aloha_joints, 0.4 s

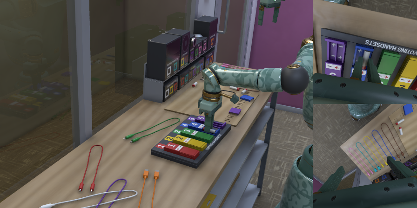R joints 140 38 -104 99 -99 118 -151, 479 -185 1109, 0 0 -100, 19 98 0, 110. L joints 106 104 -106 107 114 -94 42, 330 560 841, 0 0 -100, -17 99 0, 13. Torso joints 242. Base. Camera -379 1810 1555, 56 -73 -40, -78 -62 4
[1.856, 1.816, -1.857, 1.876, 1.981, -1.642, 0.732, 0.12, 2.439, 0.671, -1.821, 1.721, -1.733, 2.053, -2.633, 1.00, 0.242, 0.000, 0.000, 0.000]

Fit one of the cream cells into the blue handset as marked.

[1.855, 1.815, -1.858, 1.874, 1.981, -1.640, 0.731, 0.25, 2.439, 0.672, -1.820, 1.721, -1.733, 2.054, -2.633, 1.00, 0.242, 0.000, 0.000, 0.000]
